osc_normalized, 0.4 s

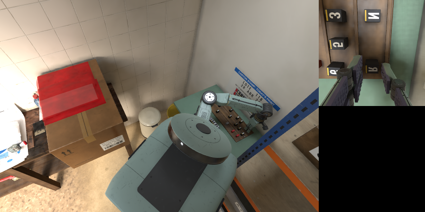R 706 -215 40, 0 0 -100, 90 -43 0, 30. Base. Camera -184 -56 1209, 45 35 -82, 62 -79 0

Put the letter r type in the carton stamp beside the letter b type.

[0.000, 0.000, -0.033, 0.000, 0.000, 0.000, 0.72, 0.000, 0.000, 0.000]
